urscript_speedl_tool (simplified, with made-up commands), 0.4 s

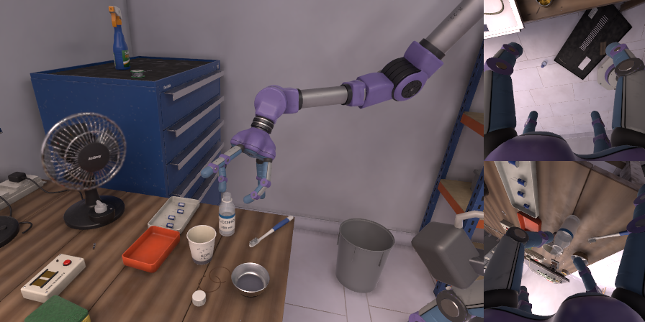R -7 411 699, -36 82 -45, 78 0 -62, 65, tips 0 -43 179, 146 0 157, 0 42 179, -146 0 157. L 199 240 69, 0 100 0, -38 0 93, 195, tips 0 110 179, 110 0 179, 0 -110 179, -110 0 179. Camera 1132, 1 41 91, 100 -2 0

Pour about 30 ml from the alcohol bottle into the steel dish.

right: speedl(in_tool([0.003, -0.007, 0.093, 0.00, 0.00, 0.00]), a=5)
right: rq_move(182)
right: set_thumb([0.000, 0.010, -0.001])
right: set_index([0.000, 0.000, 0.000])
right: set_middle([0.000, -0.015, -0.003])
right: set_ring([0.000, 0.000, 0.000])
left: speedl(in_tool([0.000, 0.000, 0.000, 0.00, 0.00, 0.00]), a=5)
left: rq_move(0)
left: set_thumb([0.000, 0.000, 0.000])
left: set_index([0.000, 0.000, 0.000])
left: set_middle([0.000, 0.000, 0.000])
left: set_ring([0.000, 0.000, 0.000])
